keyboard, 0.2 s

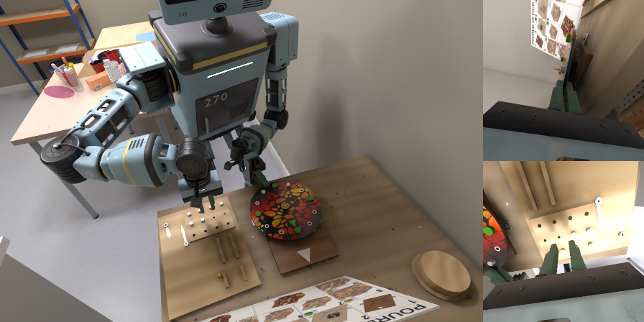R -152 609 447, 1 100 0, -95 1 -31, 22. L 32 651 556, 44 0 -90, -1 100 0, 6. Base. Camera 685, -5 69 72, 100 8 0

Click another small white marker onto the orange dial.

R> a17 f13 s7 L> x6
